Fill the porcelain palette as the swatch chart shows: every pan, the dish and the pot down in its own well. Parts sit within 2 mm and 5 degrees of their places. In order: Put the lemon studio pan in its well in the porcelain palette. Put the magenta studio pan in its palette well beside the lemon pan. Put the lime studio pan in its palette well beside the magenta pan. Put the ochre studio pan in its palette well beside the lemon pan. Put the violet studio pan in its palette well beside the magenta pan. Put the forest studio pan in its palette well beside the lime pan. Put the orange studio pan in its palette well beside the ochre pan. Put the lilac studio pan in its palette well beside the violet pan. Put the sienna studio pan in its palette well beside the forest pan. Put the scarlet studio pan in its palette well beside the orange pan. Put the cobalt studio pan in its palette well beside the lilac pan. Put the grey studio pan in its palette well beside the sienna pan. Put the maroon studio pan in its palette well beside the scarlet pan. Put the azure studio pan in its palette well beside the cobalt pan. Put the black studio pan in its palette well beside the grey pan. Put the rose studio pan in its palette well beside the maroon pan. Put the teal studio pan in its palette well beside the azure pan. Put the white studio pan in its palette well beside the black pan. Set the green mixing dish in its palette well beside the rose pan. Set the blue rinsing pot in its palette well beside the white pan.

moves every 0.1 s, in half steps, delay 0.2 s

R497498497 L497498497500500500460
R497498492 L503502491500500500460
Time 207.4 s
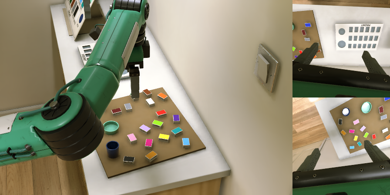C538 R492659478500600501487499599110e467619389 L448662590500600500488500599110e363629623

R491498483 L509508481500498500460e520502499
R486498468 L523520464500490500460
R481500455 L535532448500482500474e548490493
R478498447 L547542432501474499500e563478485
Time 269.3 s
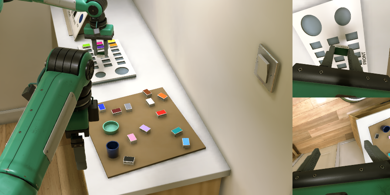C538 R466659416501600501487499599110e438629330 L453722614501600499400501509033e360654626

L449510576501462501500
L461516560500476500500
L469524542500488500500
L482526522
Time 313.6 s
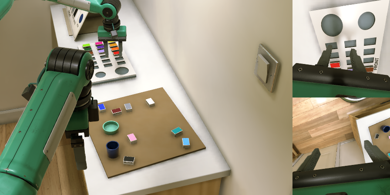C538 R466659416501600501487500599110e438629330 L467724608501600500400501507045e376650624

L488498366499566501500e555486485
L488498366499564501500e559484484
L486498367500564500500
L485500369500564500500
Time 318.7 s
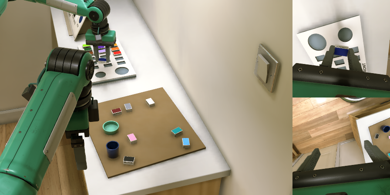C538 R466659416501600501487499599110e438629330 L457722602500600499400500509033e367652626

L496518572503468500500
L495524553501482499500
L498524528
L497520509
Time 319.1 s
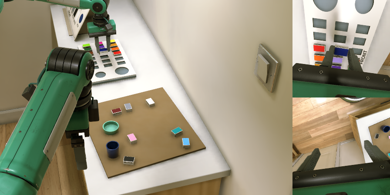C538 R466659416501600501487500599110e438629330 L456725623500600499404500473033e363653626

L500510497
hold
hold
L499498499
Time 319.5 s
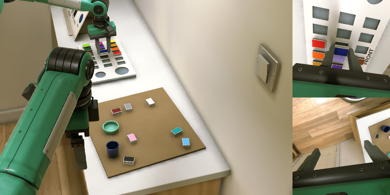C538 R466659416501600501487500599110e438629330 L455730627501600499404500470033e363653626

hold
L497504497
L498508496
L498510496
L499508499
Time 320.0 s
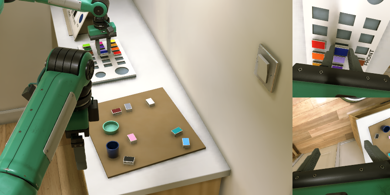C538 R466659416501600501487500599110e438629330 L455731627501600499404500471033e364653626

L499506499
L499506499
L499506499
L499506499
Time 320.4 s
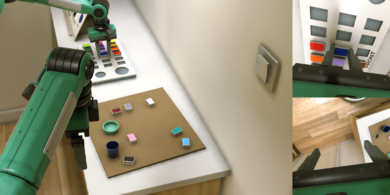C538 R466659416501600501487500599110e438629330 L456733627501600499404500471033e364654626

hold
L499500499
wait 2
L499500499500500500510
L499500499500500500509
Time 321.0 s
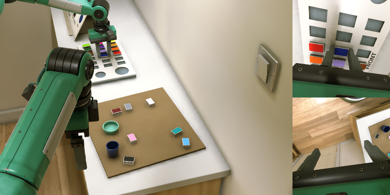C538 R466659416501600501487500599110e438629330 L456734627501600499404500471033e365654626

hold
hold
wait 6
L498482496
L500468494500502500500
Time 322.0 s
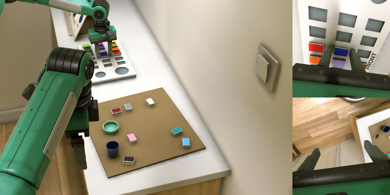C538 R466659416501600501487500599110e438629330 L456734627501600499404500471042e365654626

L506456476500510500500
L515456448500520500500
L528464417501540499500e534484496
L536478394501558499503e552478494
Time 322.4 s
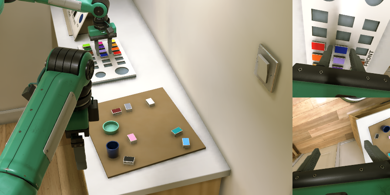C538 R466659416501600500487500599110e438629330 L456729625501600499404500473042e364654626

L539486378500568500500
L540492374500570500500
L540498371500572500500
L542498370500572500500e594482475
